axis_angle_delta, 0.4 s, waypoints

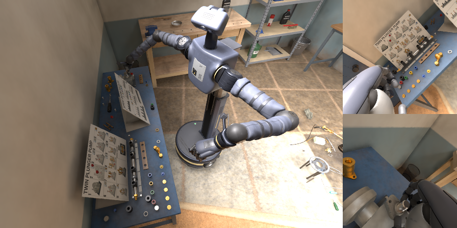R 436 -702 886, 12 -1 -99, -3 -100 1, 16, tips 17 25 106, 18 69 108, 6 43 68, -10 42 59, -22 41 53. L 420 460 1153, 0 0 -100, -88 48 0, 23, tips 17 -21 106, 16 -73 108, 6 -44 74, -10 -40 66, -21 -39 60. Base. Camera 685 697 1860, -29 -57 -77, -87 49 -4

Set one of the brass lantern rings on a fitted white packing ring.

right position: 0.0 -0.1 4.6; gripper: 1.7; thumb: 0.0 -0.1 0.0; index: -0.1 0.0 0.0; middle: 0.0 0.0 0.6; ring: 0.1 -0.3 0.6; little: 0.1 -0.2 0.5
left position: 0.0 0.0 0.0; gripper: 2.3; thumb: 0.0 0.0 0.0; index: 0.0 0.0 0.0; middle: 0.0 0.0 0.0; ring: 0.0 0.0 0.0; little: 0.0 0.0 0.0
base: 0.0 0.0 0.0
